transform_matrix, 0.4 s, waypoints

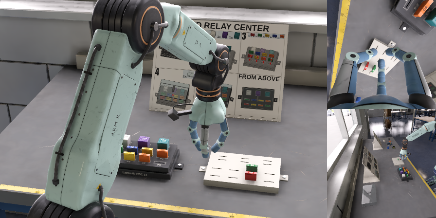R 472 -98 94, 0 1 -100, 99 13 0, 24, tips 0 -20 147, 17 10 147, -17 10 147. Base. Camera -665 -417 844, 82 31 -47, 34 -94 -3
matrix: -0.126 0.992 0.002 0.472 0.992 0.126 0.011 -0.098 0.010 0.003 -1.000 0.094; gripper: 0.024; thumb: 0.000 -0.020 0.147; index: 0.017 0.010 0.147; middle: -0.017 0.010 0.147
base: 0.000 0.000 0.000

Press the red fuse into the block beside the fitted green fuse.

matrix: -0.125 0.992 0.002 0.480 0.992 0.125 0.004 -0.188 0.004 0.003 -1.000 0.085; middle: -0.018 0.010 0.147
